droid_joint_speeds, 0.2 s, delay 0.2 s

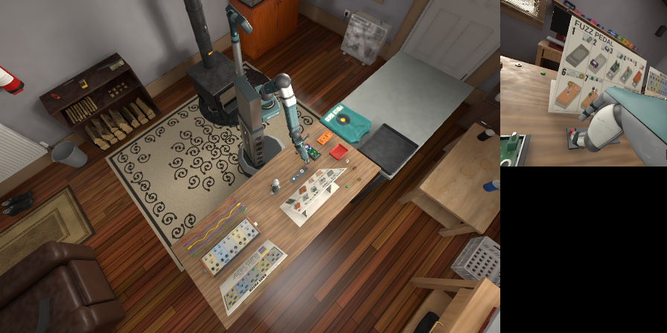R joints 91 30 122 -21 24, 74 -558 84, 24 -24 -94, -34 -93 15, 13, tips 14 28 124, 16 67 126, 6 44 75. Torso joints 640. Base. Camera -539 -1037 1551, 14 40 -90, 88 -48 -7

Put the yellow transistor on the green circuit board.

[0.30, 0.28, -0.28, -0.04, 0.73, 0.88, 0.005, 0.002, 0.001, 0.000, 0.000, 0.000, 0.000, 0.000, 0.000, 0.000, 0.000, 0.000, 0.00]
